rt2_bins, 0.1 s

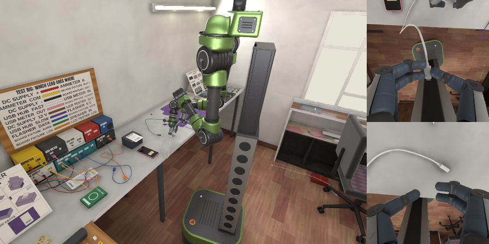R 430 -158 863, -4 -5 -100, -1 -100 5, 27, tips 0 -23 129, 12 21 130, -12 21 130. L 289 -49 1067, 0 0 -100, -29 -96 0, 7, tips 0 13 128, 12 -11 130, -12 -11 131. Base. Camera -78 1079 1757, 28 -82 -50, -94 -33 2

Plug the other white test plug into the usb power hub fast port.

0 128 128 127 128 128 128 200 128 128 128 128 128 128 128 128 128 128 128 128 128 128 128 255 128 128 128 128 128 128 128 128 128 128 128 128
